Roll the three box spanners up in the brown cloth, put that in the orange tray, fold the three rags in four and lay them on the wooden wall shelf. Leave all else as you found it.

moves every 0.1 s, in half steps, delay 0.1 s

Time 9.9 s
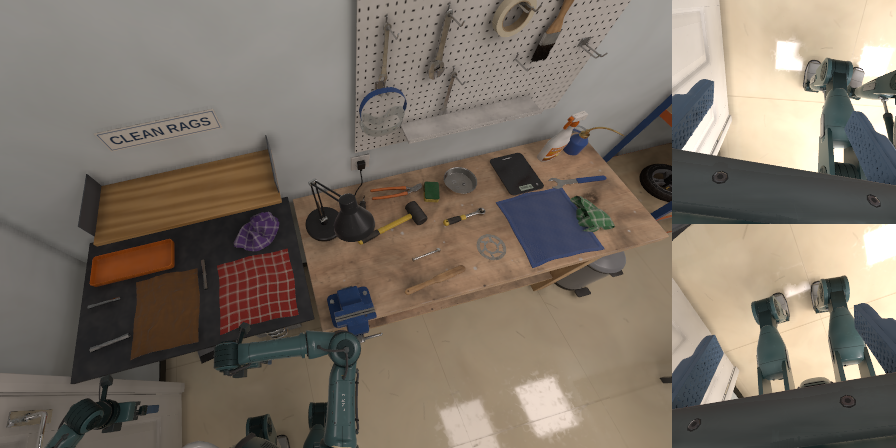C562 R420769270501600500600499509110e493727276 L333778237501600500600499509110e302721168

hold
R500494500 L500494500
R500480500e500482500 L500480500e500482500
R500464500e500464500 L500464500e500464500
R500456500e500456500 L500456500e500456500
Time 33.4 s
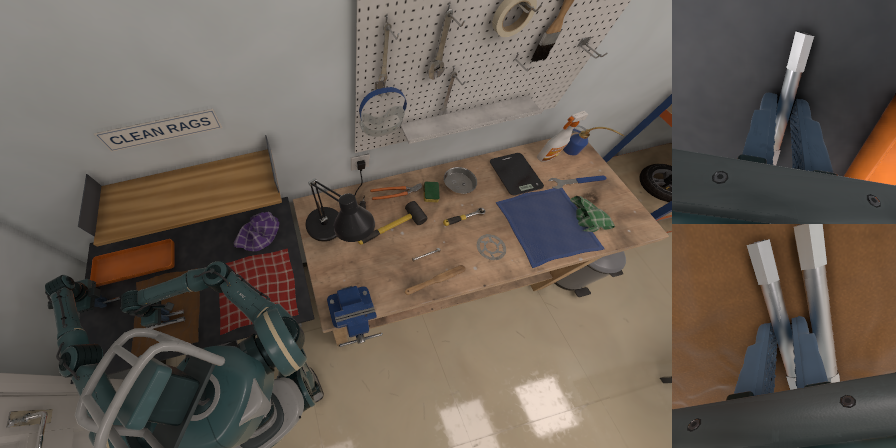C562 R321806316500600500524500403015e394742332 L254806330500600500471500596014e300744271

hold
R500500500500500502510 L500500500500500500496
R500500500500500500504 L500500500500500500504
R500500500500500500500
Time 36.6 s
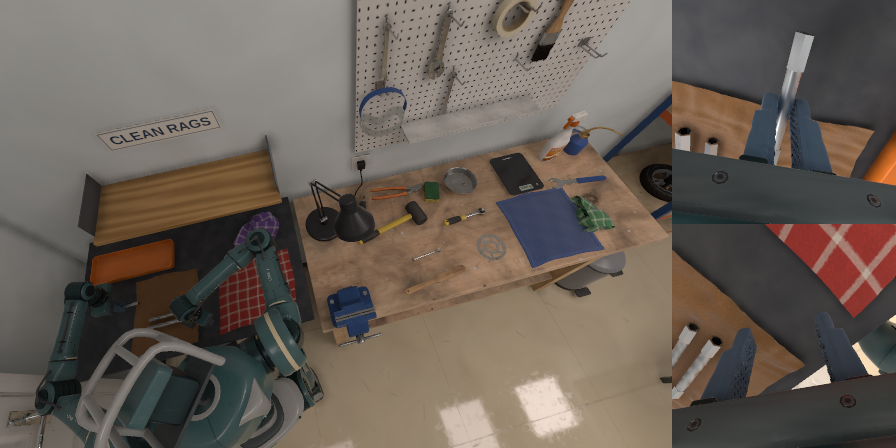C562 R366792309488599505592513464050e427734357 L284794321499600500473499596013e287751247

R521502483508468502500 L562498483
R521502483508468502500 L562498484498502500500
R521502481508470502500 L562500484
R521504481510470502500 L562500483500502500500
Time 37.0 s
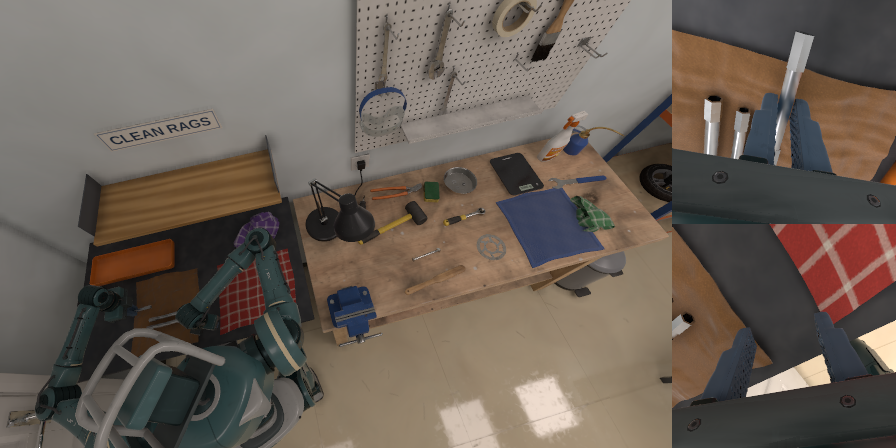C562 R370793305485599509598516488050e427733357 L297794317500600500474500597013e287754244

R521504481510468502500 L562500483e501504496
R519502482508470502500 L562500484e502502500
R518502484508472502500 L559504486500502498500e501498504
R514502487506480500500 L554514491e499496504
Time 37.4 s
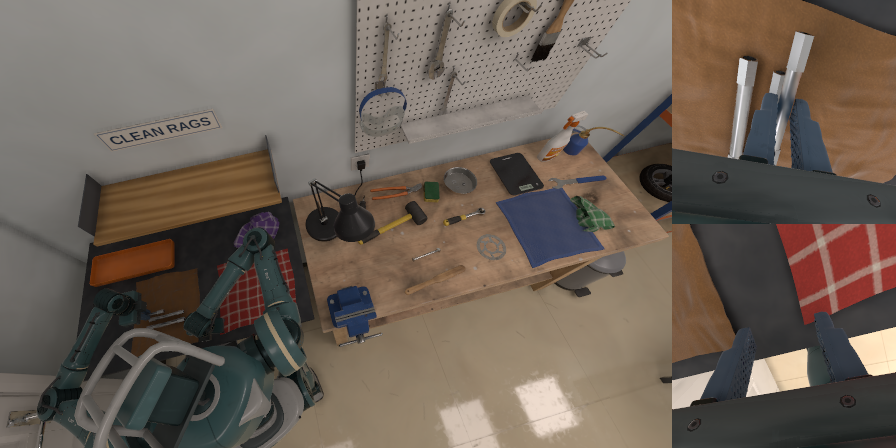C562 R375793301481597512598517512050e426731356 L311794313500600500475500597013e287755244

R508500492504488499500 L545522495e502498509
R505500495502494500500 L532522496e504506507
L519516499
L508508500
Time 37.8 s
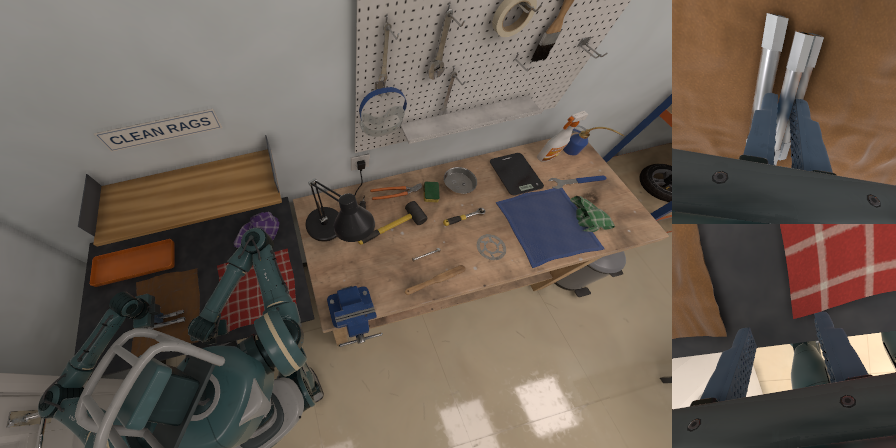C562 R377794299479597513596517523050e425731356 L321798312500600500476500597013e288755245

L502504500
hold
hold
L500502500
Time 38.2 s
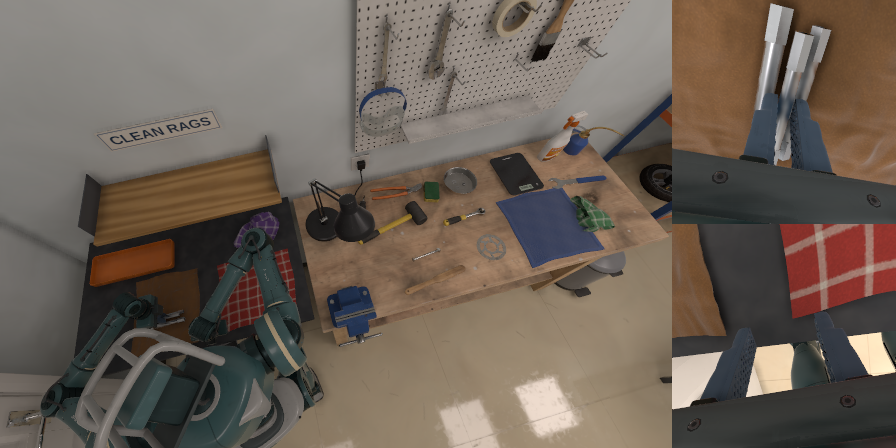C562 R377794299479597513596517523050e425731356 L322799312500600500476500597013e288756245

L500504500500500502500
L500506500
L498506500
hold
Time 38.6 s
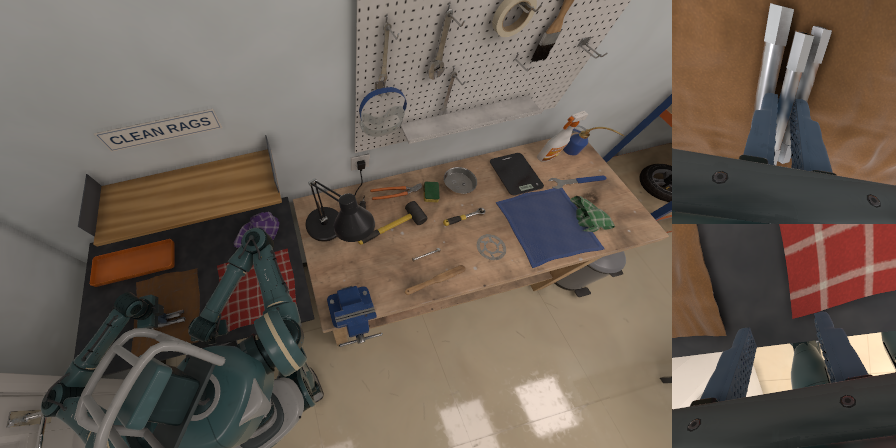C562 R377794299479597513596517523050e425731356 L322800312500600500476500597013e288756245

L500502500500500500510
L500500500500500500507
hold
hold
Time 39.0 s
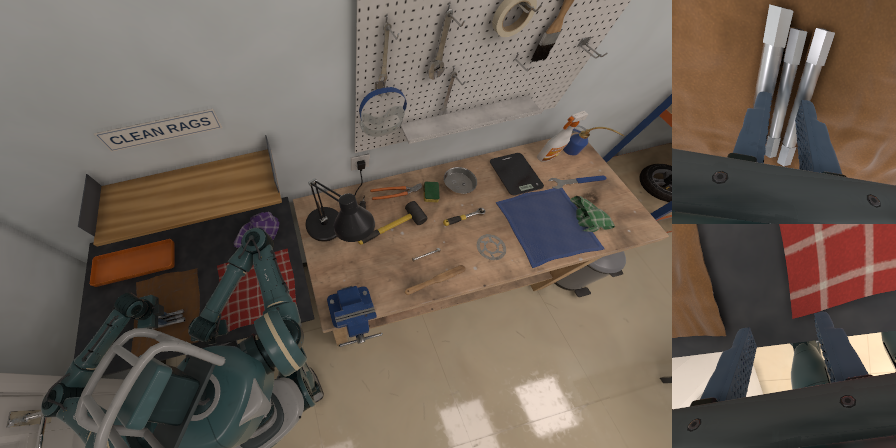C562 R377794299479597513596517523050e425731356 L322801312500600500476500597020e288756245

hold
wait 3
R500500500500500500494 L497490495500504500520
L494478490498510500500
L488474483498518500500
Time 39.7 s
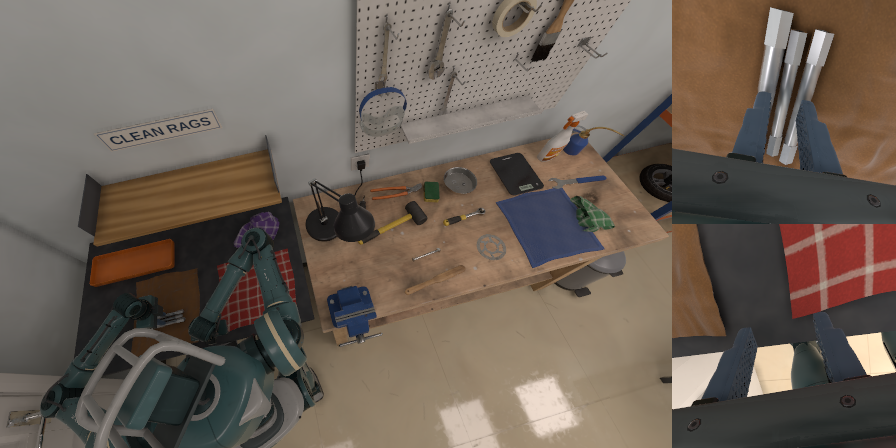C562 R377794299479597513596517523045e425731356 L321799311500600500478500598028e288756245

R500500500500500500496 L483476477500526498500
L482484475500530498500
L482494475500532500500
L481498477500532500500
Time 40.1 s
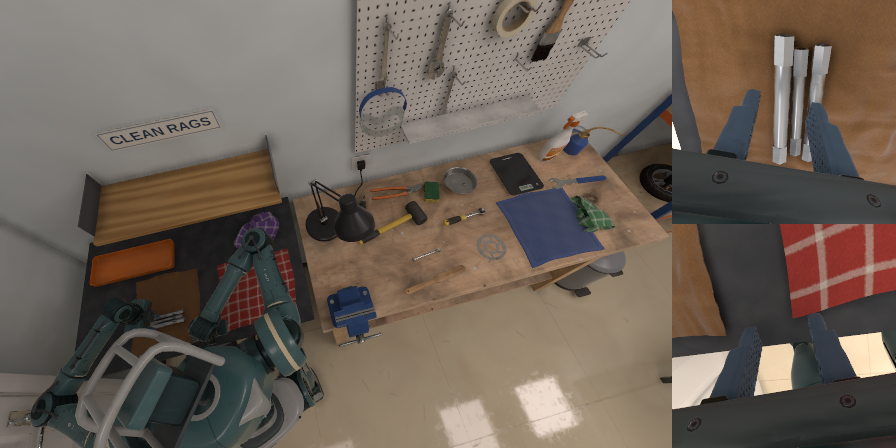C562 R377794299479597513596517523040e425731356 L318795306500600500498500600040e286753240

L481500477498532500500
L482500475498534500500
L482500475500534500500
L481498477500532500500
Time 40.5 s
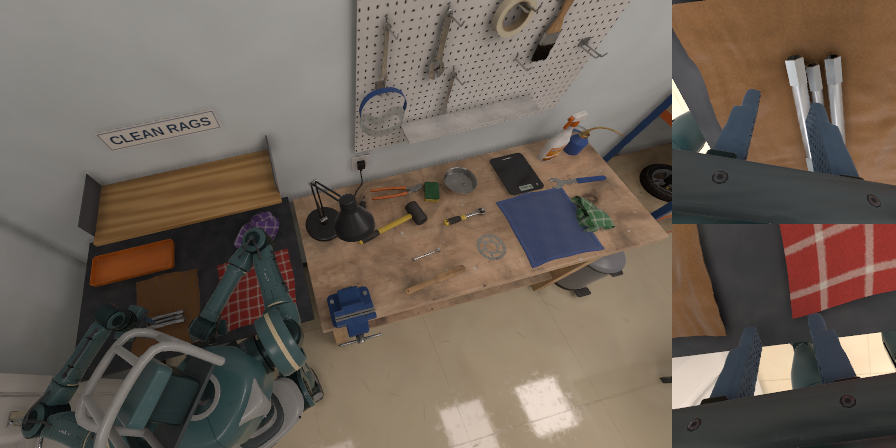C562 R377794299479597513596517523040e425731356 L314795301500600500523500597040e284752234

L481498477498532500500
L482498475498534500500
R498500500 L482498475500534500500
R492500498499498498500 L481498477500532500500
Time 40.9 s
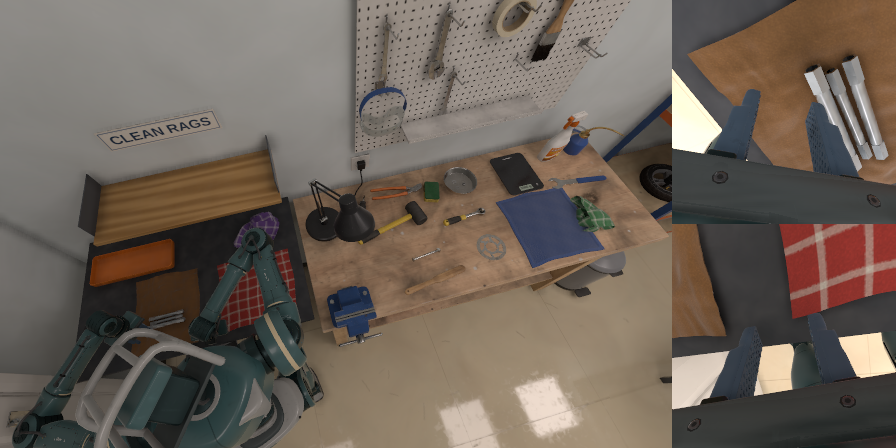C562 R377794299479597513596517523040e425731356 L309794295500600500547500588040e283750227

R486502497497498495500 L481500477500532500500
R475504494496500493500 L482500475500532500500
R463504491494500490500 L482498475498532500500
R457504489492500490500 L483500477498532500500
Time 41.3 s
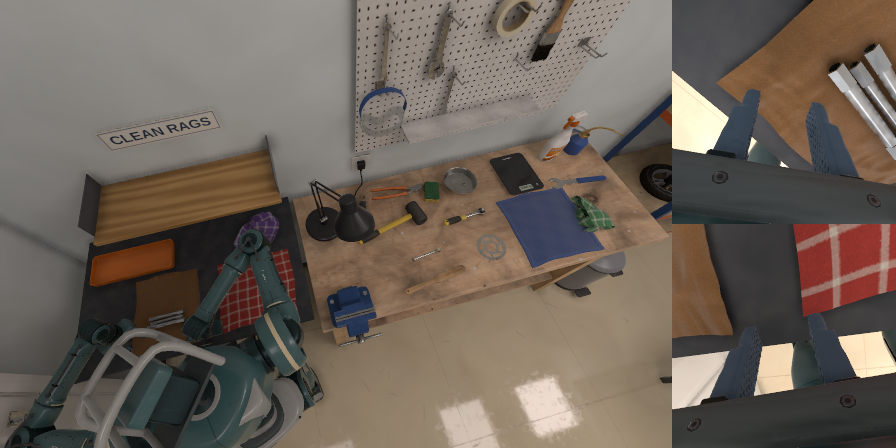C562 R373794298484598510596513523040e423731355 L305794290500600500567500574040e282748220

R455506489493498488500 L486504480500534500500
R455506489493498488500 L494510482500534500500
R455506489492500490500 L499514481500532500500
R457508491492500490500 L502516482500532498500
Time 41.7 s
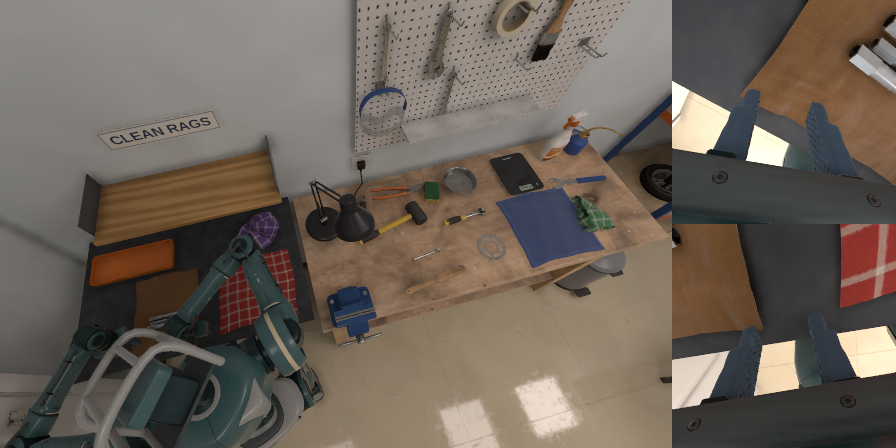C562 R363795295493600505597506524040e415733351 L303796286500600500584500554040e282747214

R459512490494498490500 L504518484500532498500
R461516490496498493500 L503518486498532500500
R467520492497500495500 L505516487498530500500e500496490
R479518495 L502512490500522500500e500492490
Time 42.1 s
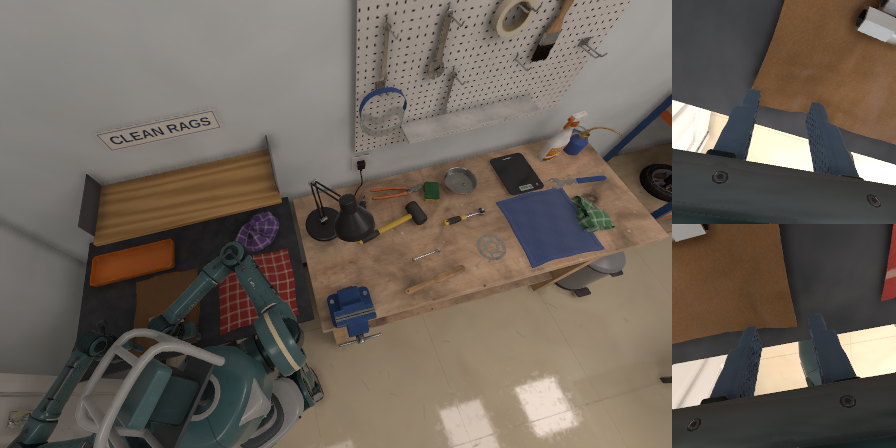C562 R354798293500600500597500524040e408736346 L304799282500600499595500532040e282747211

R486514497 L501508494500512500500
L501504496500506500500
hold
hold
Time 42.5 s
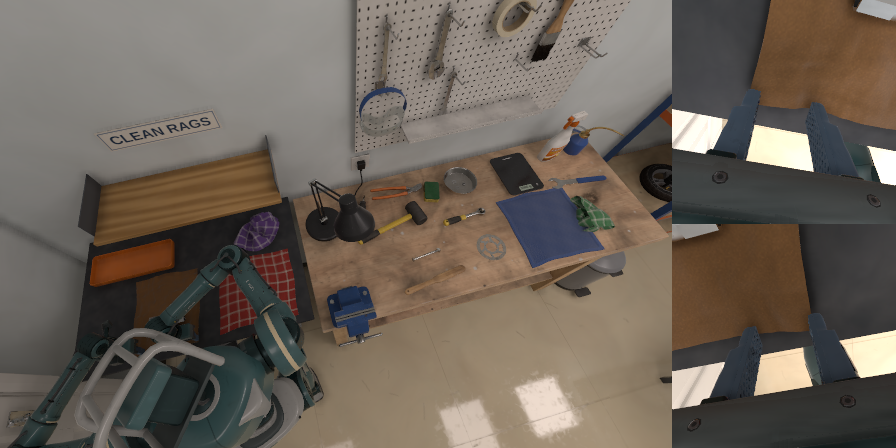C562 R352801293500600500597500524040e405737344 L304801281500600500597500523040e282746209

R500500500
hold
R500504500 L500504500
R500510500 L500508502
R498516500 L500516502
R496520501 L500520502
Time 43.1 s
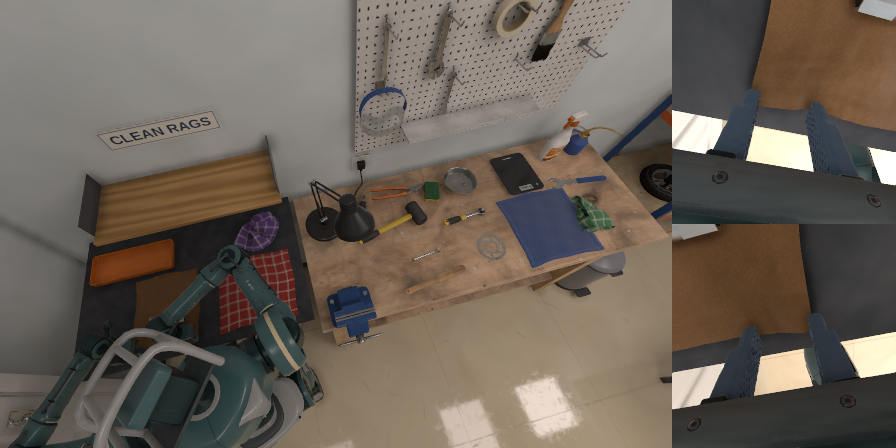C562 R351802293500600500597500524040e405738344 L304802281500600500597500524040e283747209

R496518501 L498516500
R498512500 L498510500
L500506500
hold
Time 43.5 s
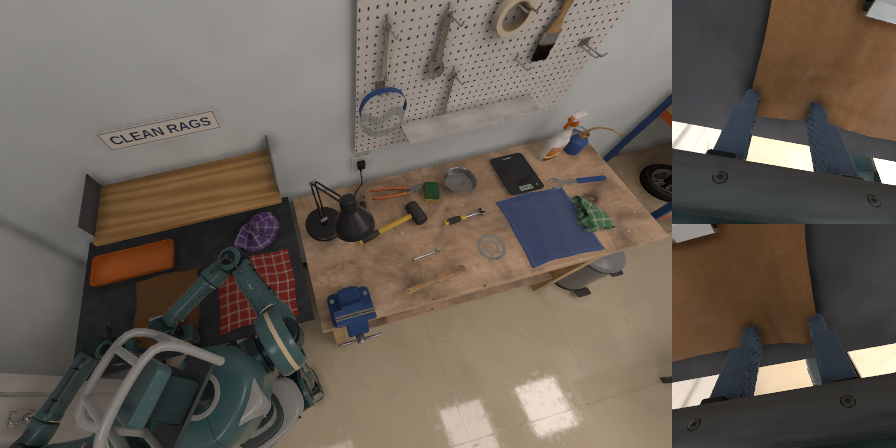C562 R351806293500600500597500524040e405740344 L304805281500600500597500524040e283747209

L500500500
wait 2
R500502502 L500502500
R500506502 L500504500
R500508500 L500506500
R500508500 L500508500
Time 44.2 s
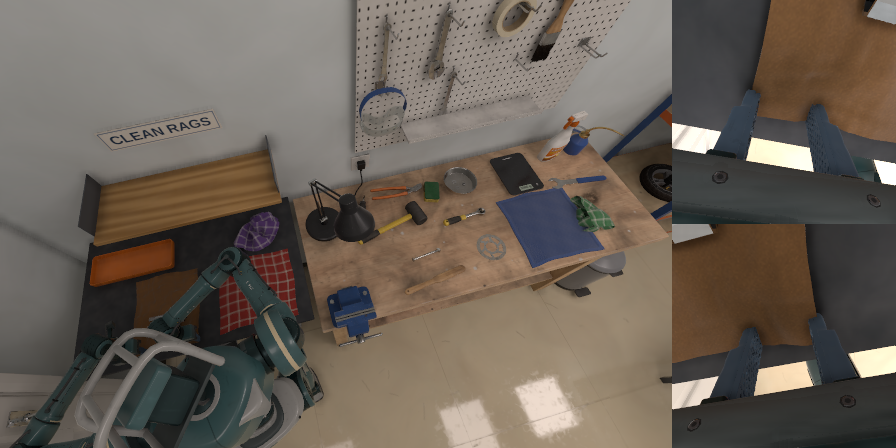C562 R351806293500600500597500524040e405740344 L304805282500600500597500524040e283747209

R498508500 L502508500
R496506499500500500494 L504506501500498500495
R494506499 L506506501
R494506499498500500493 L506506501500500500490
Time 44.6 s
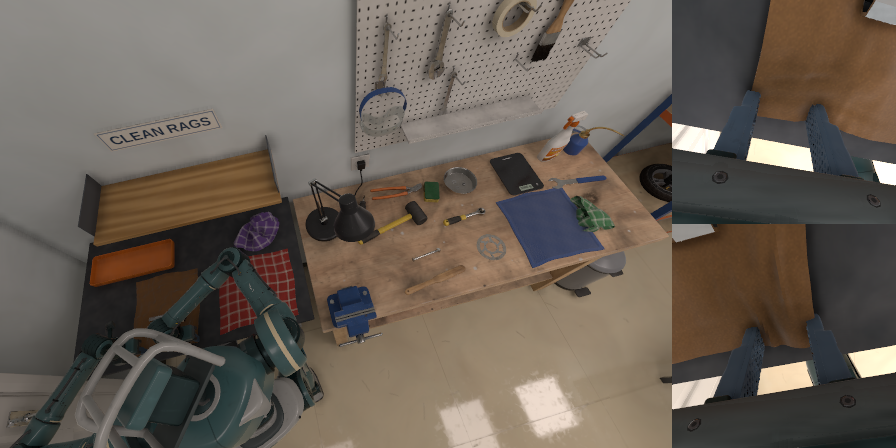C562 R350806293500600500597500524034e404740343 L304805282500600500597500525040e283748209

R494506499 L506506501
R496504499500500502495 L506506501500500500490
R494506499 L506506500
R494506499500500500495 L504506499500500502490
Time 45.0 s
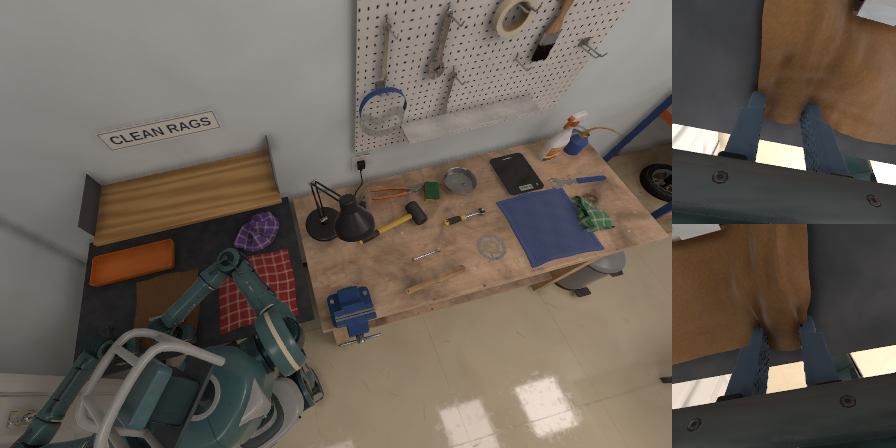C562 R350806293500600500597500524025e404740343 L305805282500600501597500525030e283748210

R494506499 L504506501
R494504499500500500495 L502508500498500500493
R494506499 L502506500
R496506499500500500495 L502506500500500500495
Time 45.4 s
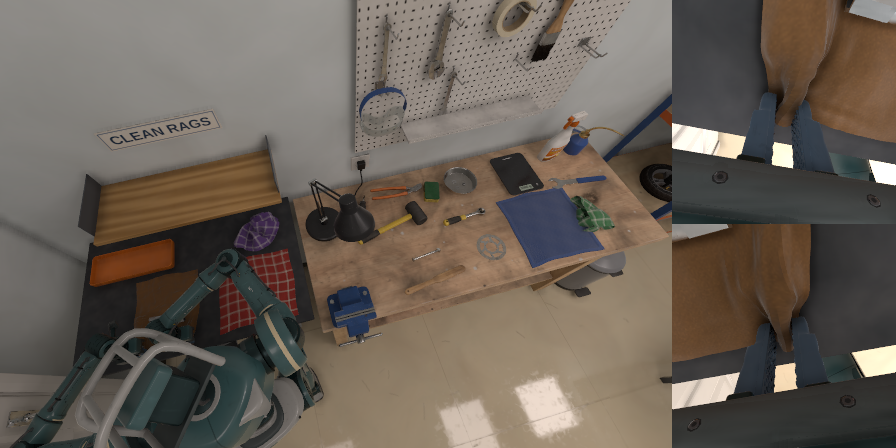C562 R348806292500600500597500524015e403740342 L306805282500600500597500524015e283748210

R494506499
R496506499498500500497 L504506501498500501497
R496506499
R496506499500500500495 L504506501500500500500
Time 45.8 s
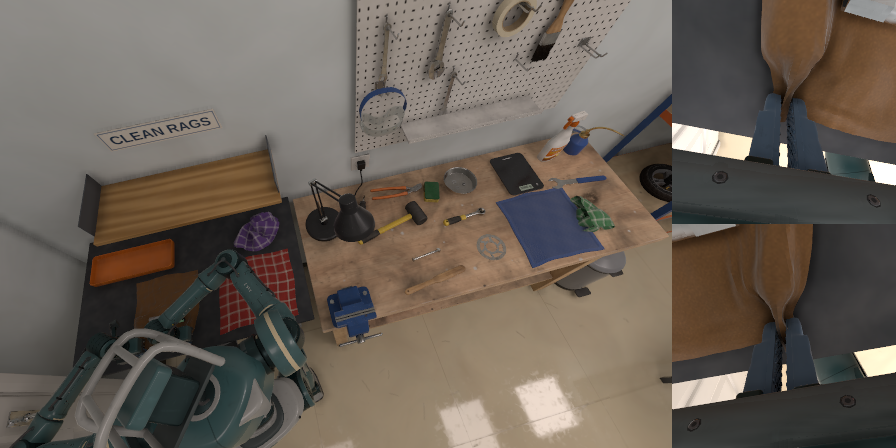C562 R347806292500600500597500524006e403740342 L307805282499600500597501524008e283748211

hold
hold
hold
hold
hold
L502508499
hold
hold
L500506500
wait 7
L502508499
hold
hold
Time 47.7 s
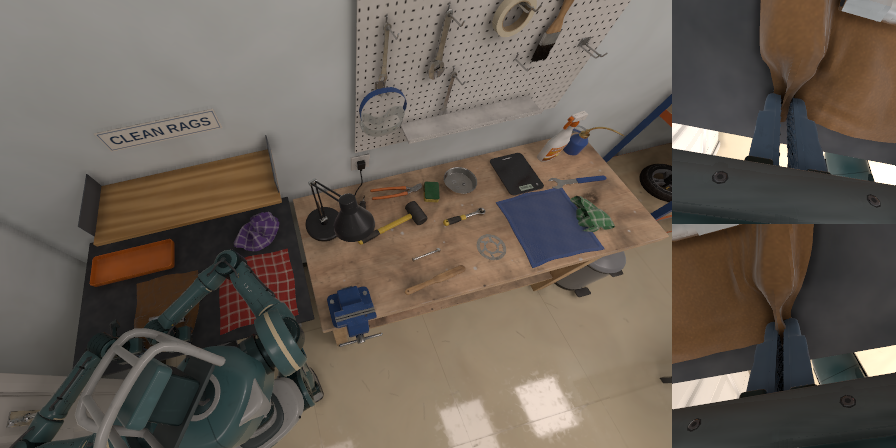C562 R347806292500600500597500524003e402740341 L307805283499600500597500524008e283749211

L500506500
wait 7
L500508498
hold
hold
L502506500
hold
hold
L500508498
hold
L500506500
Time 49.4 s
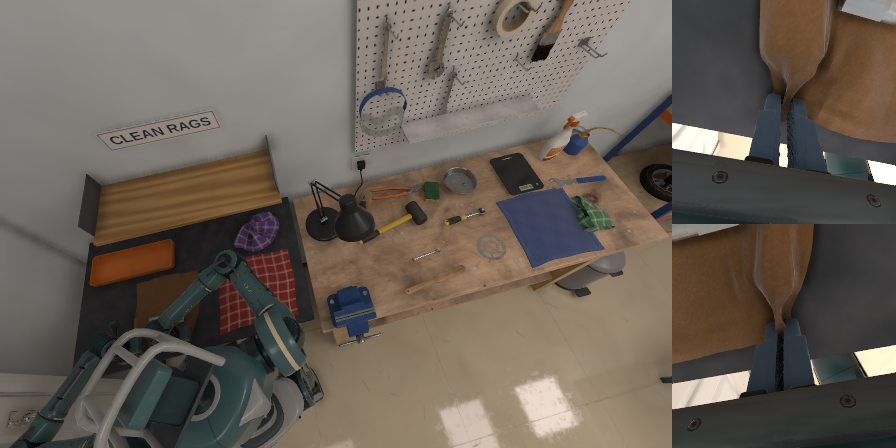C562 R347806292500600500597500524003e402740341 L308805283499600500597500524008e283749211

hold
hold
hold
L500508498
hold
L500506500
hold
hold
hold
L500508498
hold
L500506500
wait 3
L500508498
hold
hold
L500506500
hold
hold
R498494508496500499500 L499496504497500497500
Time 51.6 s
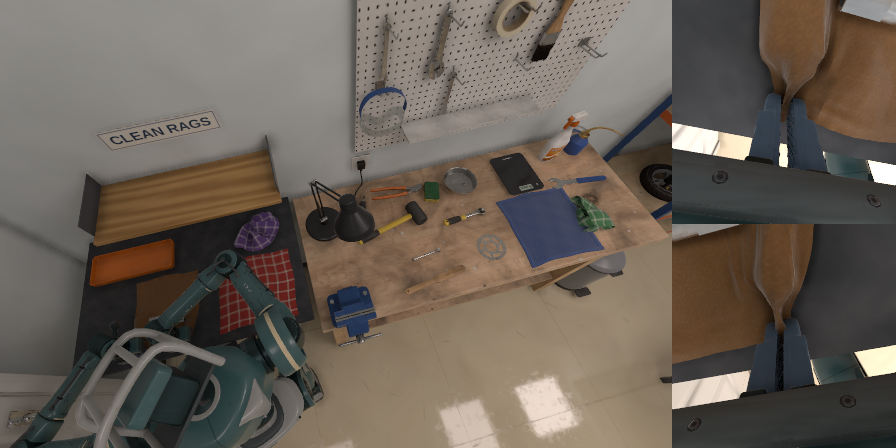C562 R347806292500600500597500524003e402740341 L308805283500600500597500524008e283749211

R499482512492500498500 L496484507491502496500
R499472514490500498500 L496476509491502496500
R500470510488500497500 L498474508490500498500
R498472510488500497500 L498472510488500497500
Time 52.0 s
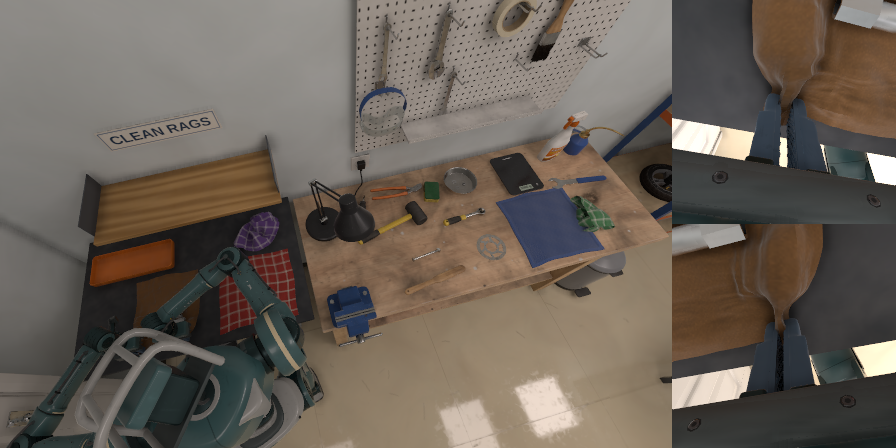C562 R347801294501600493597500524003e405739344 L307801284502600494597499524008e282748216

R497472514488500499500 L497470514487500495500
R495472519486500499500 L495470519487500495500
R494472523486500497500 L496472524486500497500
R493474527484500496500 L493474527484500496500e500486551
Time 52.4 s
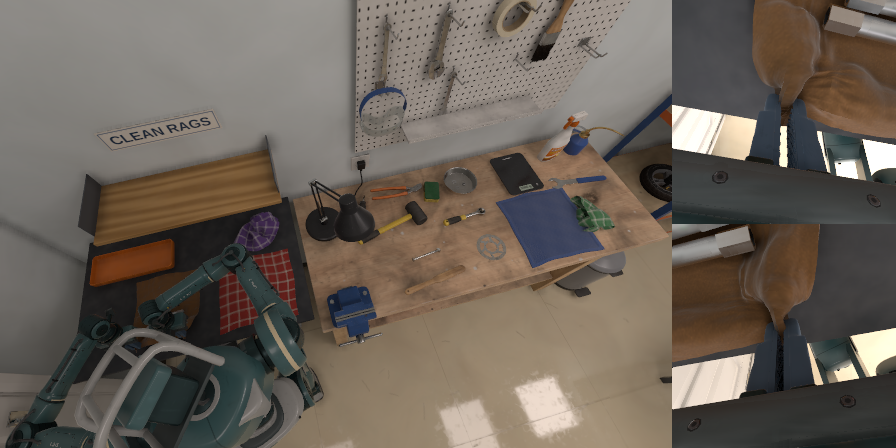C562 R346795297503599484597501524003e407738346 L306795287506599485597498523008e282748222

R492476531484500498500 L492478531485500494500e500474556
R491482535484500498500 L491480535485500494500e504474559
R490486539484500498500 L491484537484500496500e508478560
R490492539482500498500 L490490539483500496500e511476563
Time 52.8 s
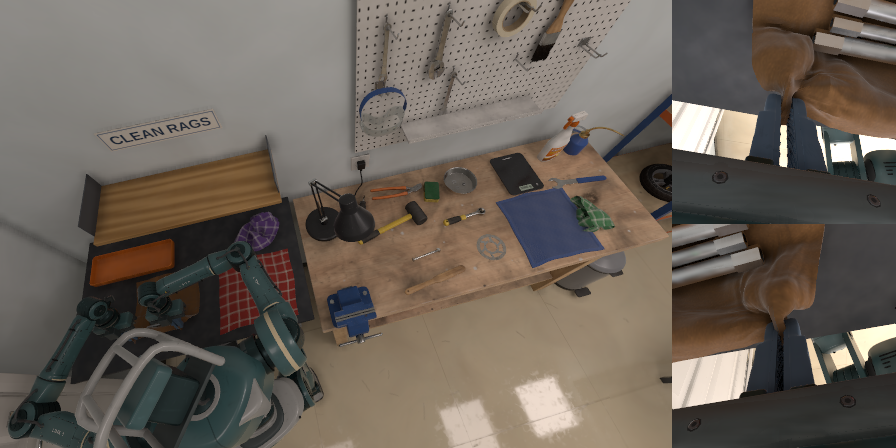C562 R344790305505596472597502524003e411739348 L305790294509596473597497524008e282744234

R490494541482500498500 L490496541483500494500e515472565
R490500541482500498500 L490502541483500494500e519478565
R490506539482500498500 L488506538485502494500e522482561
R491512535484498498500 L489510534484502496500e526486562
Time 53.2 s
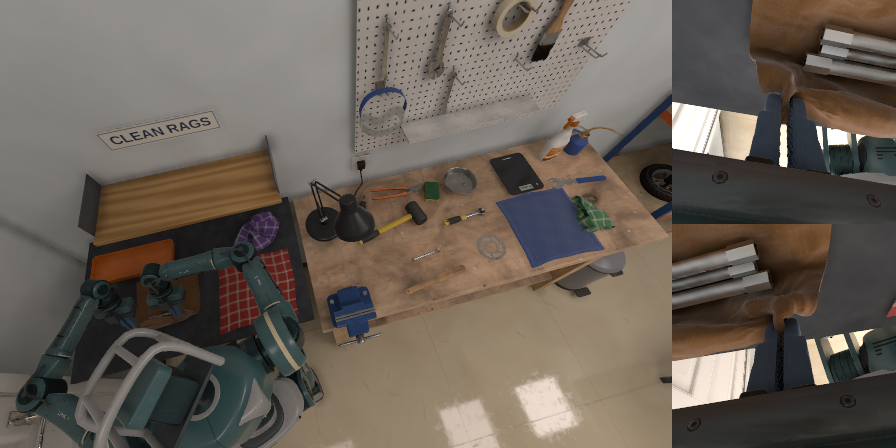C562 R342790313506591458597504524003e412742349 L302790303514591460597496524008e286739248

R492516533484498498500 L492514531484500496500e528486561
R493518529484500496500 L493518527485500494500e531488557
R494520523484500496500 L492518525485500494500e535498558
R496522517486500499500 L495520519484502496500e538502555
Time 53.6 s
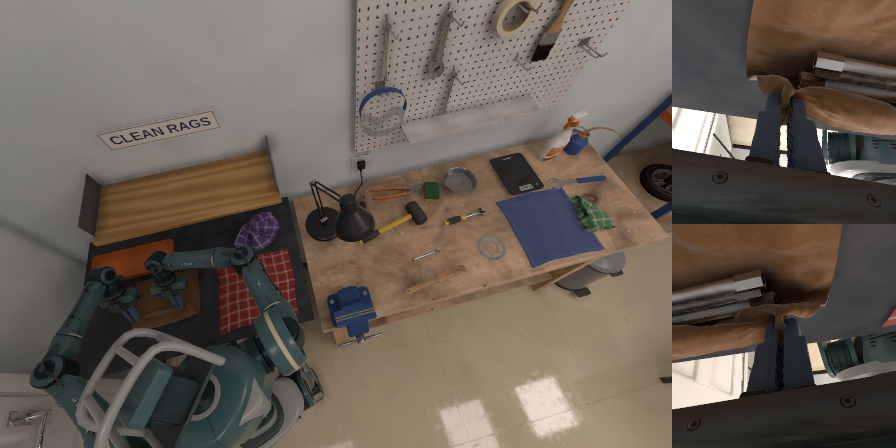C562 R340793320509585447597505524003e411745347 L301793310517585450597494524008e292736262

R496524516486500499500 L496524516486502497500e537504549
R497520512490498500500 L497520512490500498500
R498520508494498499500 L496520507494500499500
R499518506496500499500 L497520503
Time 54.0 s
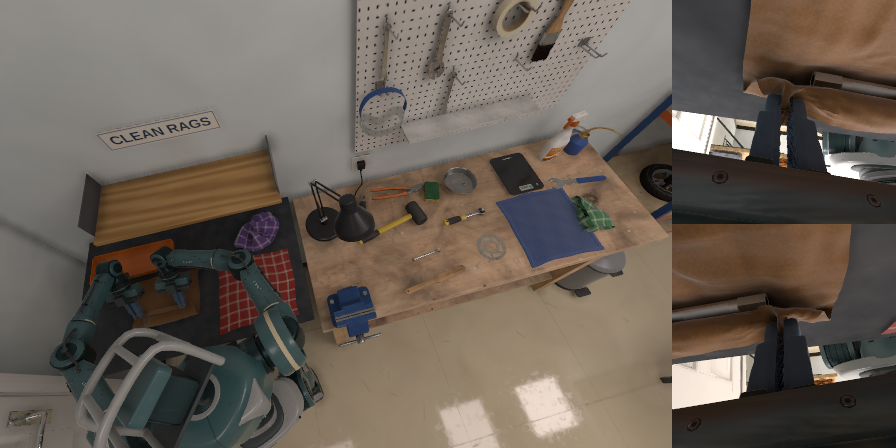C562 R340798323510579440597506524003e408749344 L300797313519579442597494524008e300737272

R500518502 L500518502
R500516500500500502500 L500514502500500498500
R500514500 L500512500
L500508500
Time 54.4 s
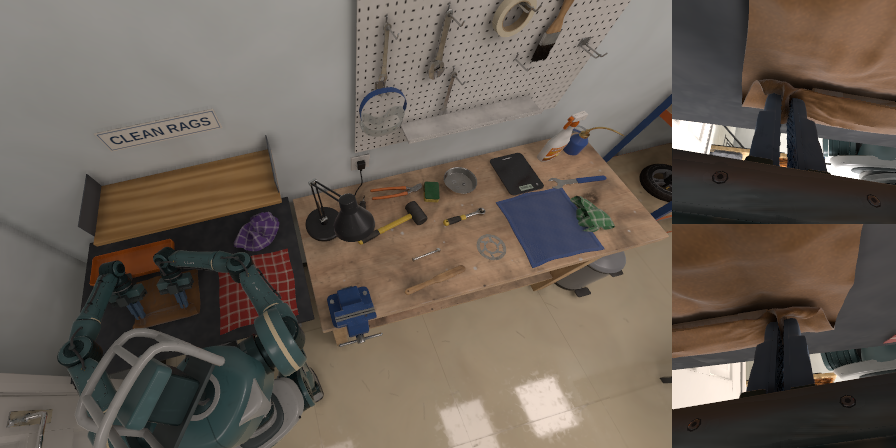C562 R339801324510578438597507524003e407751343 L300801314520578441597493524008e302740274

hold
hold
R504502501500500500525 L496500499500500500521
R507500504 L492498500
R509500504 L490496500
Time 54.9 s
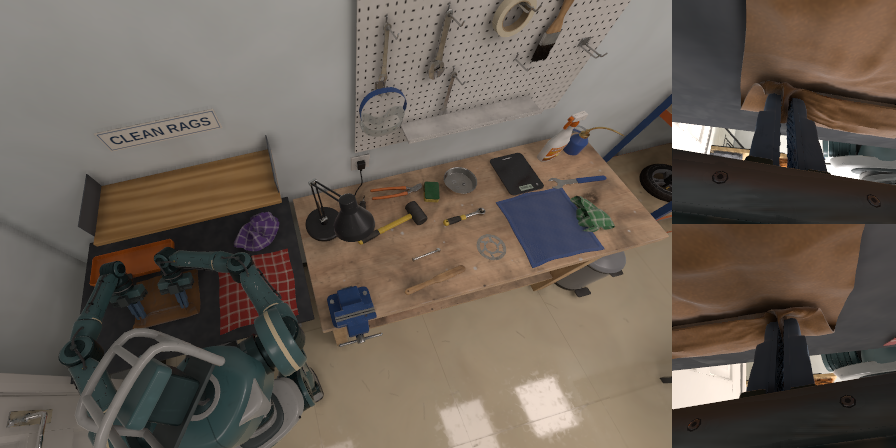C562 R340801324509578438597507524005e408751343 L300802314520578441597493523011e302740274

R508498502 L492496500
R508496502 L492496500
R505496503502500500500 L492496500
R502494509506500501500 L493496504504500501500
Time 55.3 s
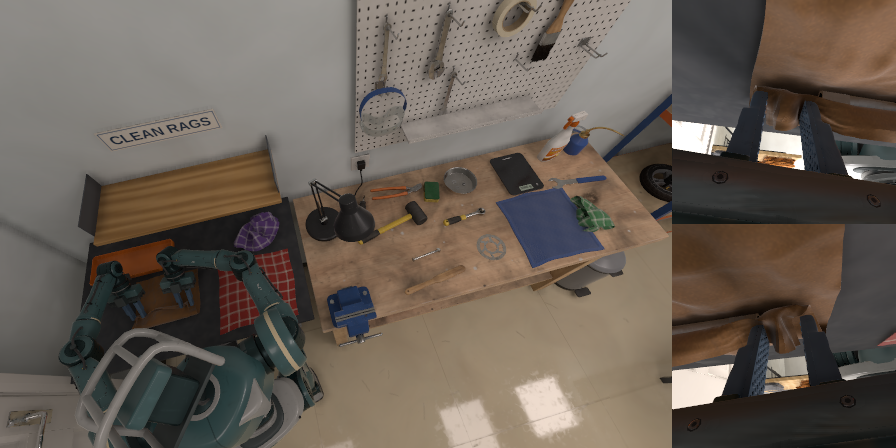C562 R342801325509578438597507524028e410751345 L298801314520578441597493524029e303740275

R500492515510500500500 L493494511510498502500
R499488522518502502500 L493488521517498506500
R497486528525502506500 L489486528525498508500
R497488530529502507500 L489488528529498509500
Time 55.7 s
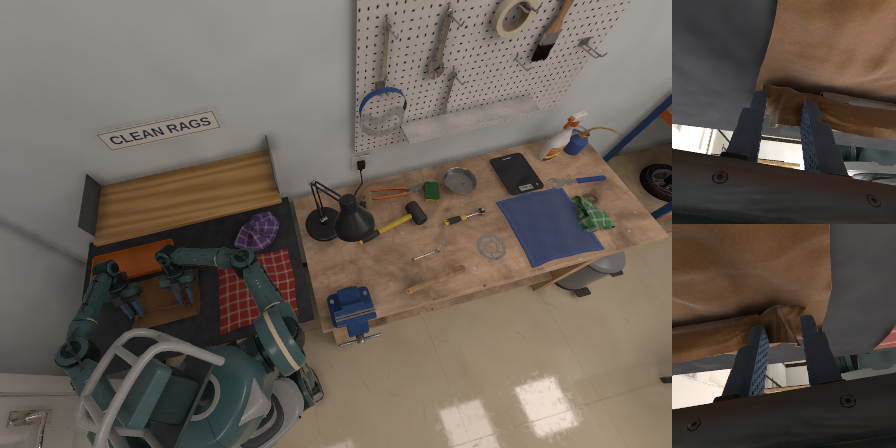C562 R342799328508583445597506524028e411749347 L296799316519583447597493524029e301738273

R498492524530502503512 L492492525530500512512
R497494522532502504500 L495496521530500512500
R497494520532500504500 L497496520530498512500e470480462
R497496520530500503500 L495496521530498512500e476480465
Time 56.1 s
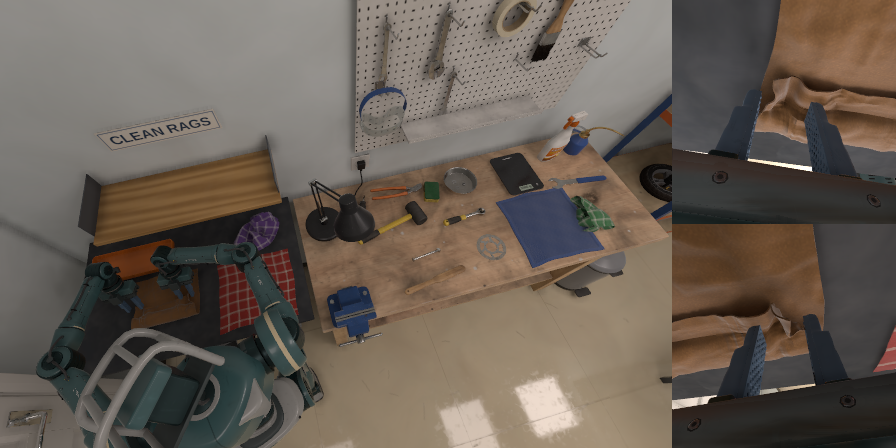C562 R341797333504594466597505524037e414743349 L294797322512594467597496523041e295734266

R497494520530502503500 L495494521530500512500
R497494520530502503500 L495494519528500511500
R498494518530500503500 L496494517527500509500
R499496514522500503500 L497496514521500507500
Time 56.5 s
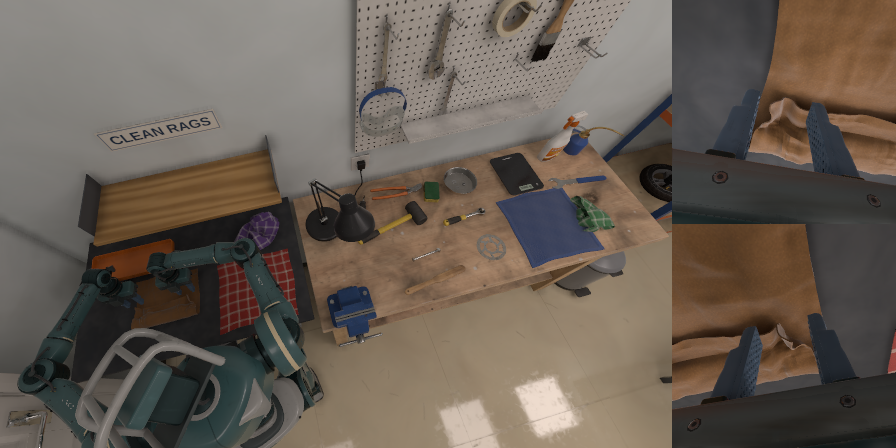C562 R341796338502599488597501524040e414738350 L293796326503599489597499524041e290730258

R498498508512500501500 L498496510513500505500
R499500504506500500500 L500498506506500501500
R500500502502500500500
hold
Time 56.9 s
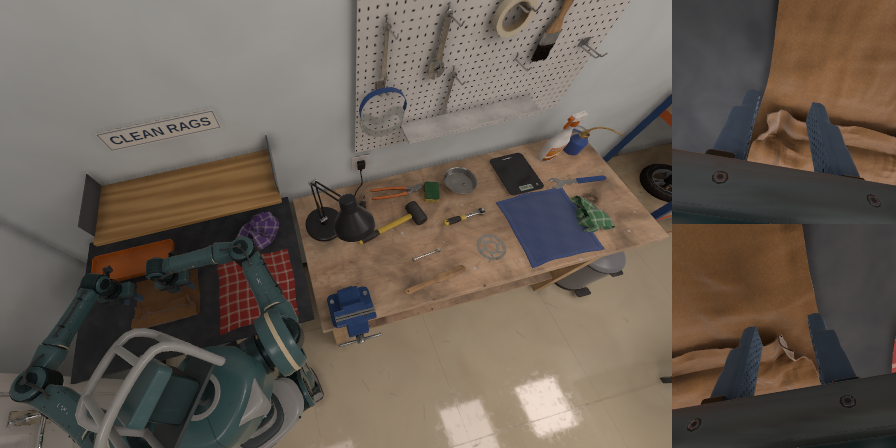C562 R340796340501600500597499524040e414735350 L293795329500600500597500524041e288730254

hold
R497502512504500501494 L497504512504500501494
R495508528510500502500 L493510527508500502500
R491514551516500504500 L489516551516500504500
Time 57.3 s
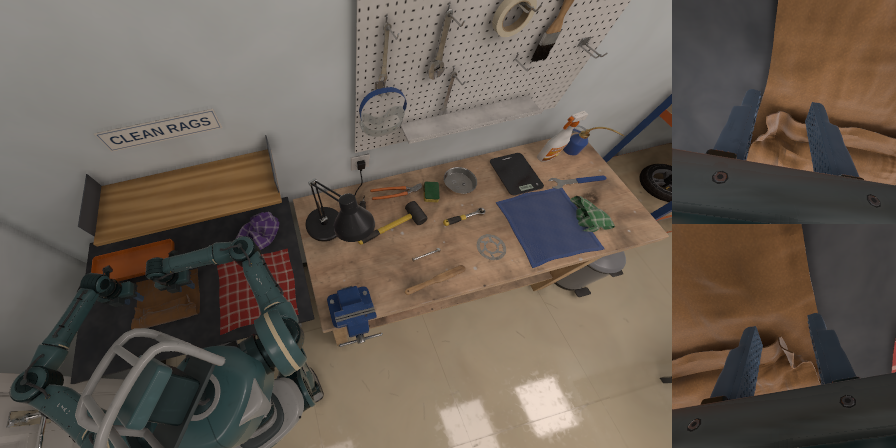C562 R340796341500600501597500524039e414735351 L293795329500600501597500524035e288730254

R486520571521500505500 L484520570521500505500
R486526573521500505500 L484526574521500505500e520516536
R488530565517500504500 L485530566519500505500
R491530543511500505500 L491528545
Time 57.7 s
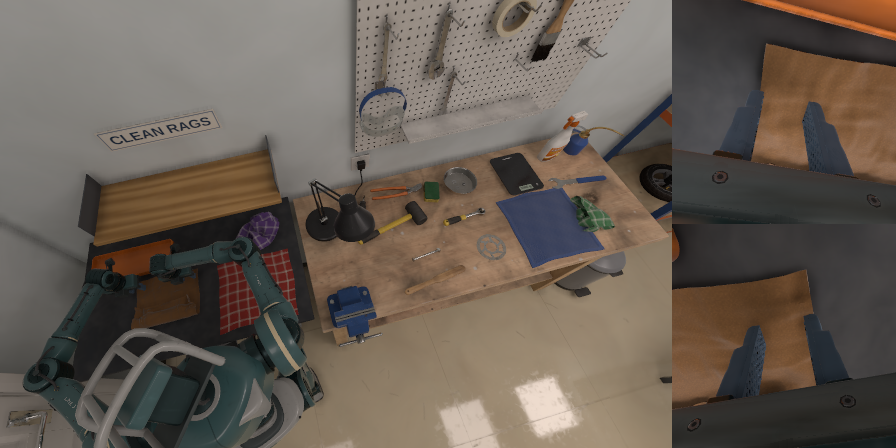C562 R338801356496599517597500524034e413737350 L289801345496599516597500524035e292735262

R497526520 L494526523506500501500
R500514506 L498514510
R500504502
hold
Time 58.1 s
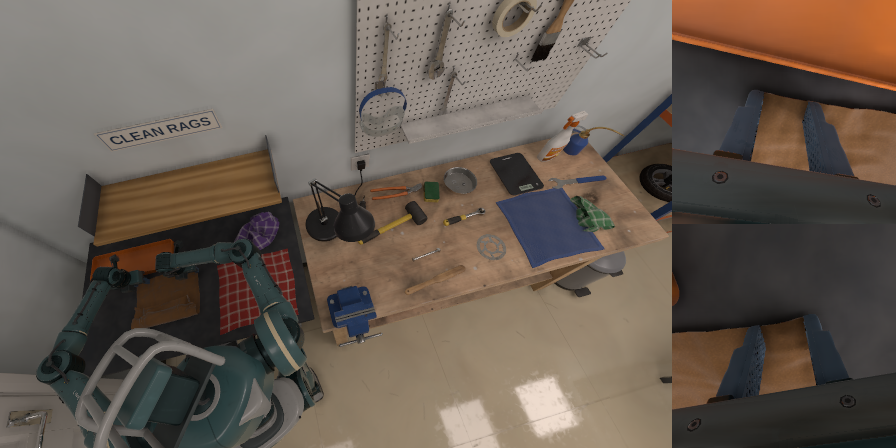C562 R337805361495598520597500524034e413738350 L288805350495598520597500524035e294737264

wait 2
R500502500 L500502500
R500504502 L500506502
R500506502
R500508502 L500508500
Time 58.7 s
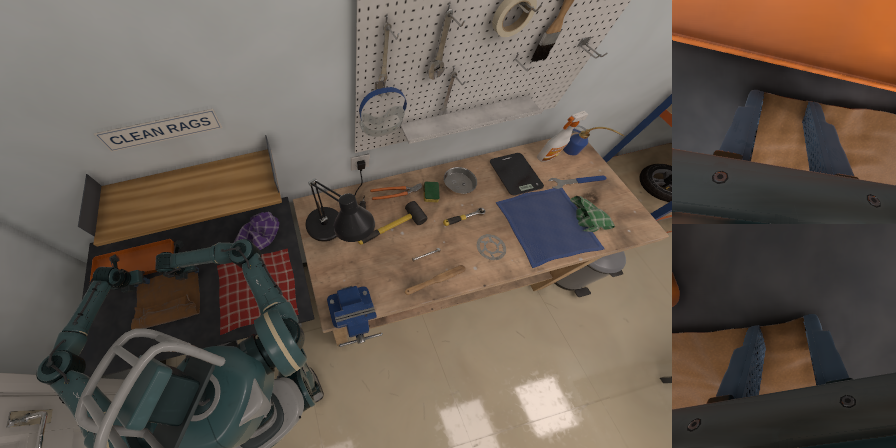C562 R337805361495598520597500524034e413738350 L288805350495598520597500524035e294737264

R498508501 L501508502
R496508501500500500495 L503508503498500500494
R494508499 L506508501
R494508499500500500490 L504508501500500502494
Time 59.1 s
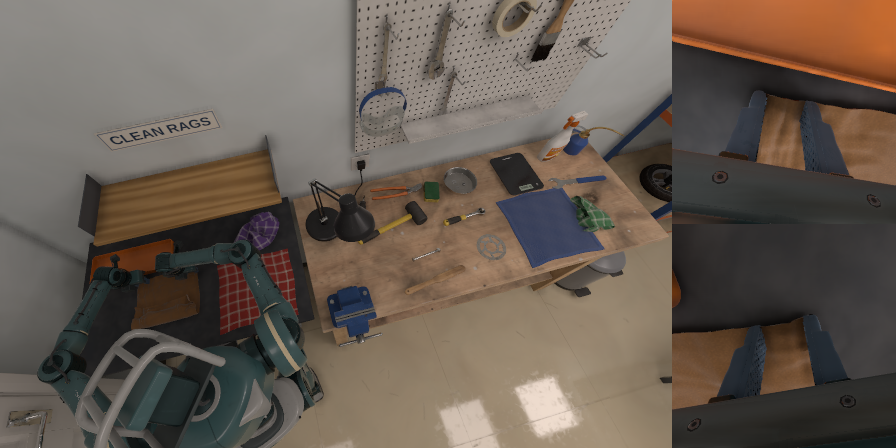C562 R336805361495598520597500524029e413739349 L289805350495598520597500524029e294737265

R494506499 L504508501
R494508499500500500497 L504508501500500500496
R494508499 L504508501
R494506499498500500494 L504508501498500500494
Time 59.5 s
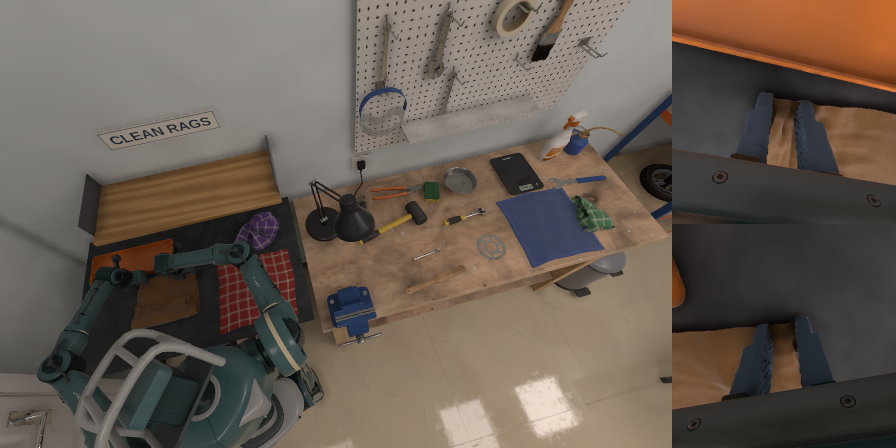C562 R335805360495598521597500524020e411739349 L290805350495598521597500524020e294737265

R494508499 L506508501
R494508500500500502496 L504508501500500500496
R494508499 L506508501
R494506499500500500497 L506508501499500498497
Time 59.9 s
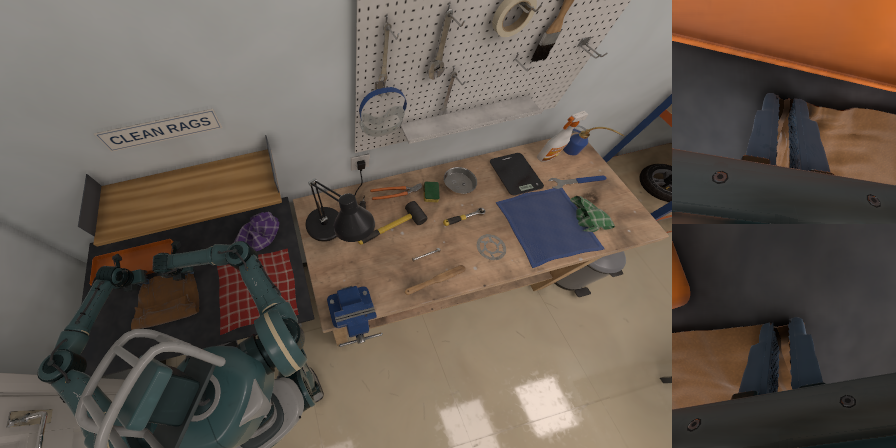C562 R334805360495598520597500524011e411739348 L290805350494598521597501524011e295737265

R494508499 L508508502
R496508499 L506508501500500500495
L504508501500500500500
hold
